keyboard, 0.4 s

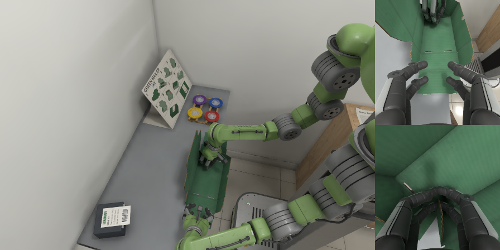R 97 999 584, -12 99 -1, -74 -10 -66, 0, tips 18 -4 143, 18 5 144, -18 7 146, -18 -5 145. L 40 947 319, 16 69 71, 96 7 -29, 39, tips 18 27 147, 18 -28 147, -18 -27 147, -18 27 147. Base. Camera 1016, -1 77 64, 100 1 0

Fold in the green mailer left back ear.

L> a52 f27 w13 k3 q1 l2
